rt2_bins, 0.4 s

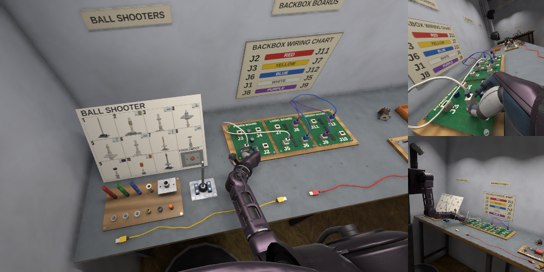R 496 -273 869, 89 -6 -46, -1 -99 10, 8, tips 13 24 104, 14 52 106, 6 38 53, -9 36 47, -18 35 43. Base. Camera 122 -16 1526, 58 -11 -81, -19 -98 0

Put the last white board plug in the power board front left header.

0 128 128 128 128 128 128 210 128 125 128 127 132 128 128 128 133 128 127 132 128 126 131 128 128 128
